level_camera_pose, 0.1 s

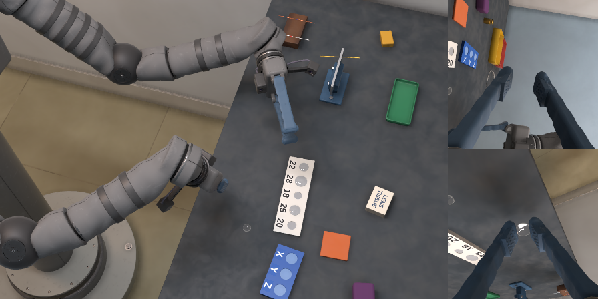R -89 1308 683, 22 93 30, -81 0 58, 17. L 74 1188 734, 18 5 -98, -1 -100 -6, 30. Camera 2169, -5 86 50, 100 5 0
R478827421522593530419500558017 L519797434518505402499400494030

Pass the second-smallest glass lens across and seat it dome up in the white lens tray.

R480819418533582546419500559014 L514797433517504402499400496030
